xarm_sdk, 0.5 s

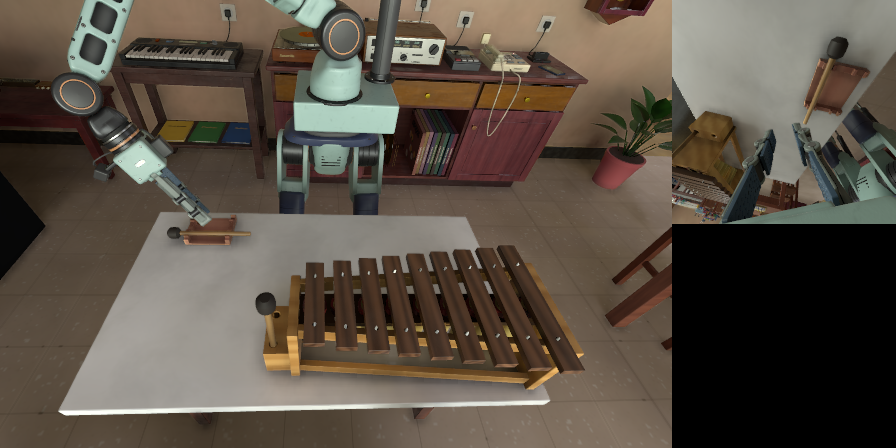R 364 -295 888, 7 51 -86, -88 -38 -29, 32. Base. Camera 882 -42 1376, -71 6 -71, 3 100 5
arm.set_servo_cartesian([364.3, -295.4, 888.2, -161.3, 24.9, -58.7])
arm.set_gripper_position(198)
base.move(0.0, 0.0, 0.0)

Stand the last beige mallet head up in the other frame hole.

arm.set_servo_cartesian([330.7, -322.1, 858.1, -172.5, 38.1, -78.3])
base.move(-0.1, 0.0, 0.0)
